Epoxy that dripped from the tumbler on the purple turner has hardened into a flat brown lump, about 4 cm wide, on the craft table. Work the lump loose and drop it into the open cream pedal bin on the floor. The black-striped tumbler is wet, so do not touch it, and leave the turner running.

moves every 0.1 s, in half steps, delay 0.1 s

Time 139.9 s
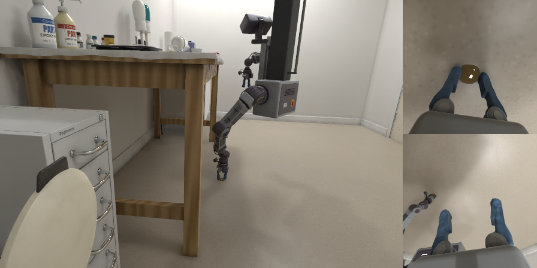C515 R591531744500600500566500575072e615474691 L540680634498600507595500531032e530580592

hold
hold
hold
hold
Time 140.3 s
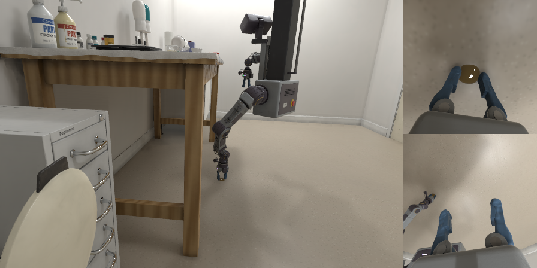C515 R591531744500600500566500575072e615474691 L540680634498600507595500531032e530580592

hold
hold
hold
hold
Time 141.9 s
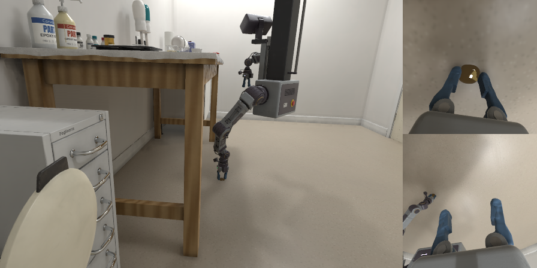C515 R591531744500600500566500575072e615474691 L540680635498600507595500531032e530580591

hold
hold
hold
hold
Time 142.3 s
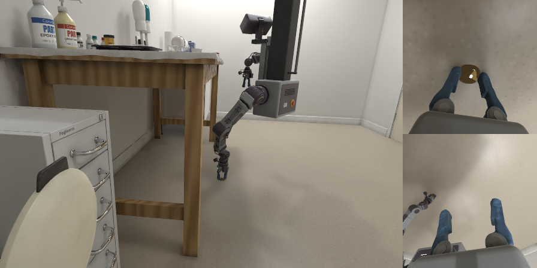C515 R591531744500600500566500575072e615474691 L540680635498600507595500531032e530580591

hold
hold
hold
hold
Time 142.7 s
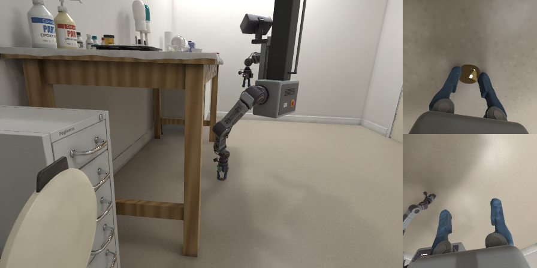C515 R591531744500600500566500575072e615474691 L540680635498600507595500531032e530580591

hold
hold
hold
hold
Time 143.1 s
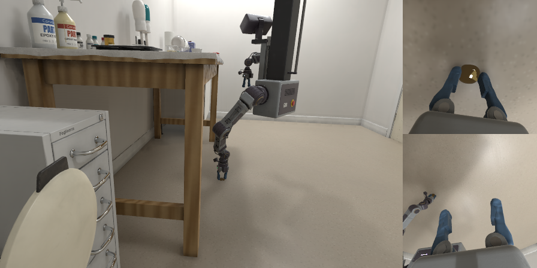C515 R591531744500600500566500575072e615474691 L540680635498600507595500531032e530580591

hold
L500498500
L500494500
L500486500
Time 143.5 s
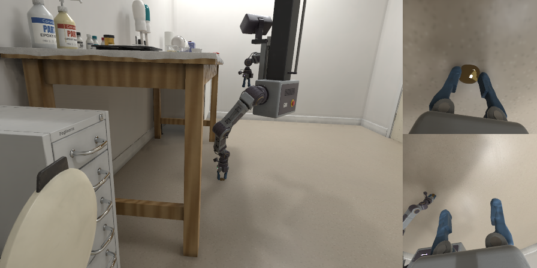C515 R591531744500600500566500575072e615474691 L540680635498600507595500531032e530580591

L502476501
L507464499502498501500
L517452497504494502500
L528440493505492503500
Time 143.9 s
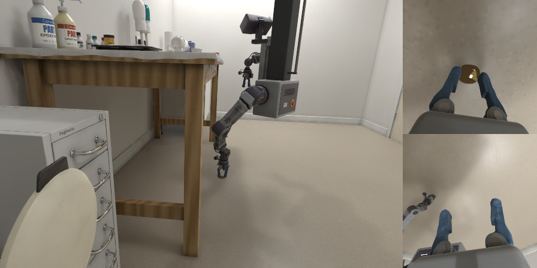C515 R591531744500600500566500575072e615474691 L541675635497600508595500531032e529579589

L539432492505490503500
L545424492507488503500
L550420492508486502500
L548422491510488502500
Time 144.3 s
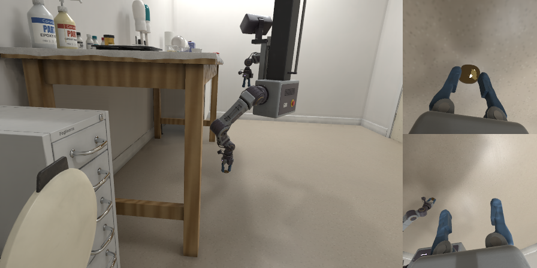C515 R591531744500600500566500575072e615474691 L547663633495599511593501537032e526575583

L544432492507488503500
L532450493505492503500
L521466497504494502500
L512482499
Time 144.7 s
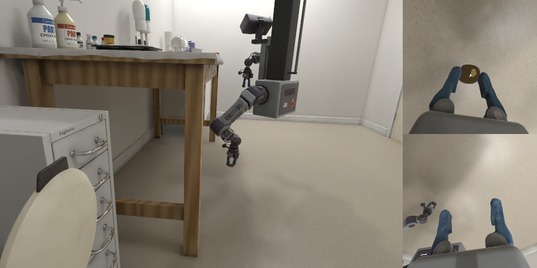C515 R591531744500600500566500575072e615474691 L554652632493599515590500543029e525573578

hold
hold
L500500500
hold
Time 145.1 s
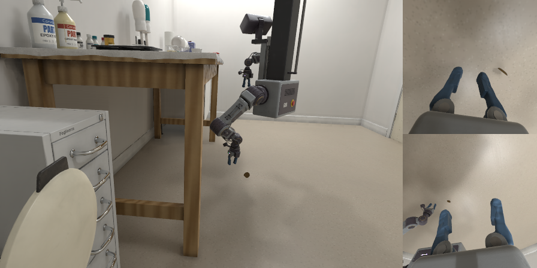C515 R591531744500600500566500575072e615474691 L555650632492598516590500544027e525572577

L500500500500500500503
L500500500500500500503
L500500500500500500503
hold
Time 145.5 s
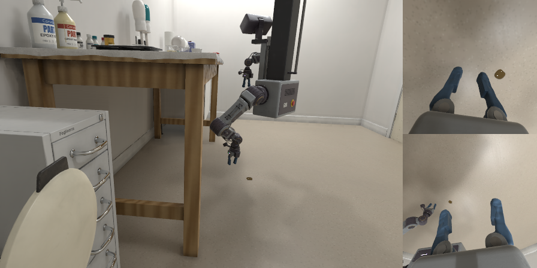C515 R591531744500600500566500575072e615474691 L555650632492598516590500544030e525572577

hold
hold
hold
hold
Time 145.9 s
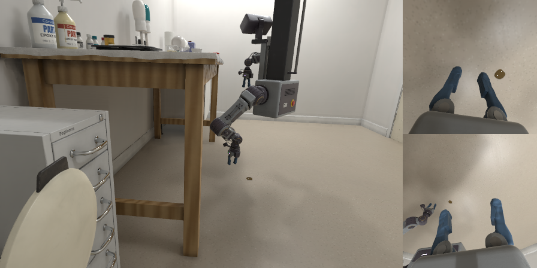C515 R591531744500600500566500575072e615474691 L555650632492598516590500544030e525572577

hold
hold
hold
hold
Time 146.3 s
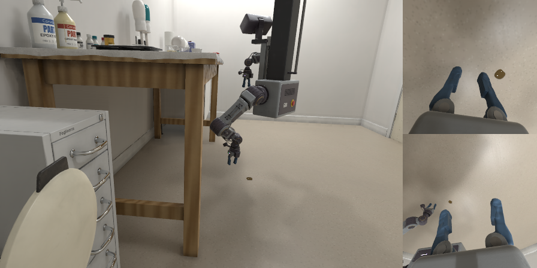C515 R591531744500600500566500575072e615474691 L555650632492598516590500544030e525572577

hold
hold
hold
hold
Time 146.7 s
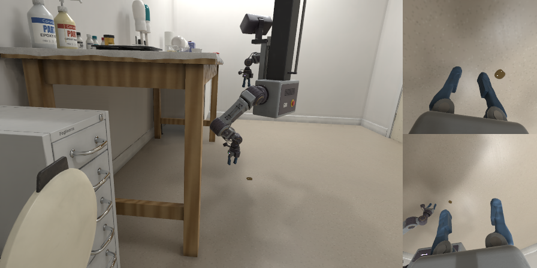C515 R591531744500600500566500575072e615474691 L555650632492598516590500544030e525572577

hold
hold
hold
hold
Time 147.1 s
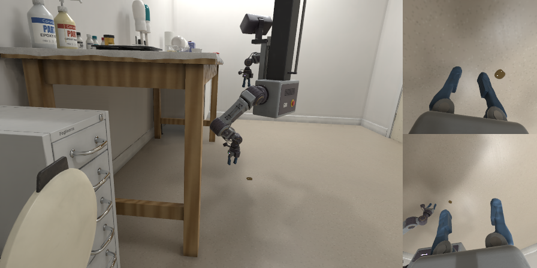C515 R591531744500600500566500575072e615474691 L555650632492598516590500544030e525572577

hold
hold
hold
hold
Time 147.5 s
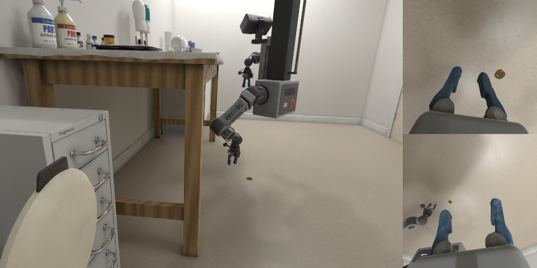C515 R591531744500600500566500575072e615474691 L555650632492598516590500544030e525572577

hold
hold
hold
hold
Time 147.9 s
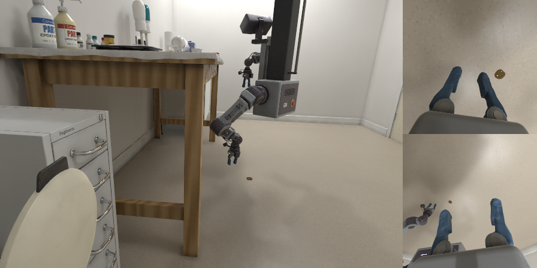C515 R591531744500600500566500575072e615474691 L555650632492598516590500544030e525572577

hold
hold
hold
hold
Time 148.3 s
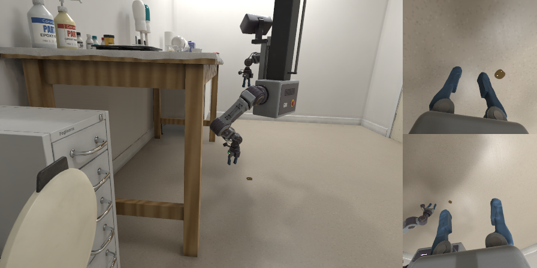C515 R591531744500600500566500575072e615474691 L555650632492598516590500544030e525572577

hold
hold
hold
hold
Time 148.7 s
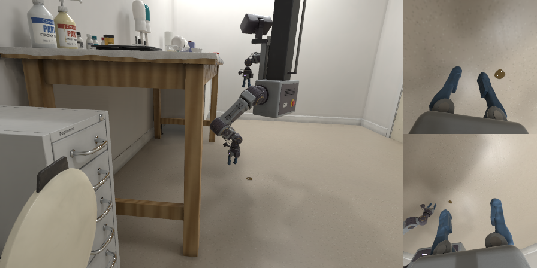C515 R591531744500600500566500575072e615474691 L555650632492598516590500544030e525572577

hold
hold
hold
hold
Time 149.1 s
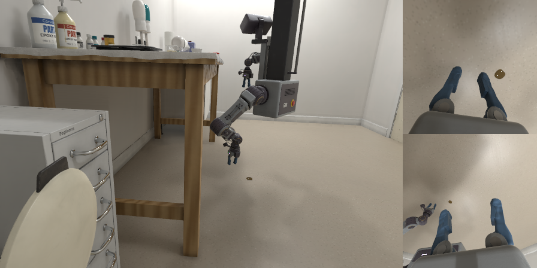C515 R591531744500600500566500575072e615474691 L555650632492598516590500544030e525572577

hold
hold
hold
hold
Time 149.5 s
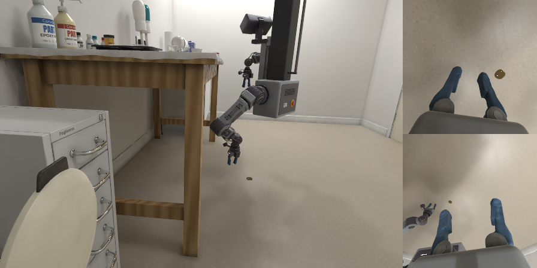C515 R591531744500600500566500575072e615474691 L555650632492598516590500544030e525572577

hold
hold
hold
hold
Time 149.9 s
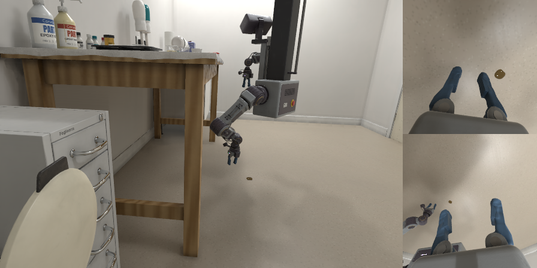C515 R591531744500600500566500575072e615474691 L555650632492598516590500544030e525572577

hold
hold
hold
hold
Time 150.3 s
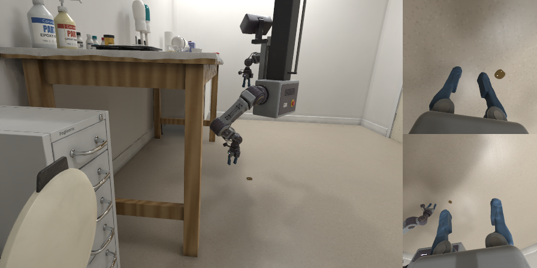C515 R591531744500600500566500575072e615474691 L555650632492598516590500544030e525572577

hold
hold
hold
hold
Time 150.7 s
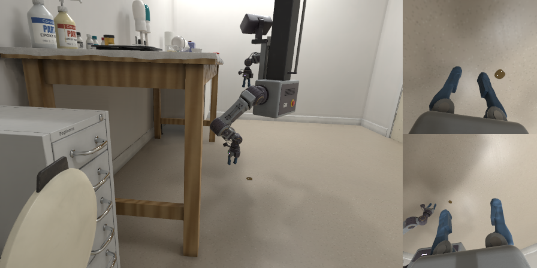C515 R591531744500600500566500575072e615474691 L555650632492598516590500544030e525572577

hold
hold
hold
hold
